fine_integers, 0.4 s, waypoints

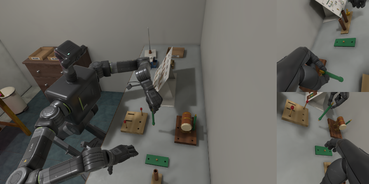R 460 -282 173, 0 0 -100, 34 94 0, 96, tips 15 -20 119, 21 114 119, 4 115 121, -13 115 117, -28 112 97. L 507 44 185, -1 -1 -100, -78 63 0, 1, tips 15 -35 124, 16 -57 125, 7 -45 64, -10 -41 57, -22 -41 51. Base. Camera 757 -578 925, -35 67 -66, 92 37 -12
46009,-28222,17272,-5449,-30935,25,9600,1543,-2035,11866,2092,11360,11944,431,11458,12113,-1287,11472,11733,-2798,11230,9657,50729,4439,18466,13528,-28193,59,135,1515,-3456,12406,1594,-5707,12511,653,-4475,6374,-970,-4125,5696,-2170,-4085,5139,0,0,0

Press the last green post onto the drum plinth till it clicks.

45940,-28219,17240,-5448,-30952,45,9600,1535,-2044,11863,2093,11439,11890,435,11462,12107,-1281,11442,11770,-2869,11176,9674,58875,7152,17375,17876,-25788,139,43,1619,-4823,11982,1789,-4431,12018,649,-4542,6226,-1066,-4269,5563,-2174,-4208,5126,0,-1,2
